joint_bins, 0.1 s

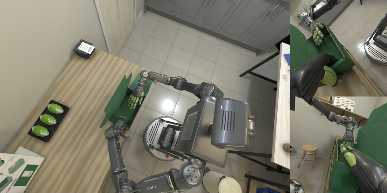R joints 26 24 -19 86 95 -88 -50, 415 -92 879, -31 48 -82, 22 88 42, 28, tips 50 106 74, 27 143 97, 4 153 102, -18 144 98, -40 123 85. L joints 72 42 -83 93 -85 64 132, 464 125 881, 5 15 -99, 6 99 16, 29, tips 17 -33 123, 21 -77 125, 4 -77 124, -12 -75 121, -28 -70 109. Torso joints 433. Base. Camera 348 190 1885, 5 -32 -94, -92 -39 9

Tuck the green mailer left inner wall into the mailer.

128 128 128 128 128 128 128 73 128 128 128 128 128 128 128 128 128 128 128 128 128 128 128 128 128 128 128 128 128 128 39 128 128 128 128 130 128 128 129 128 128 128 128 128 128 128 128 128 128 128
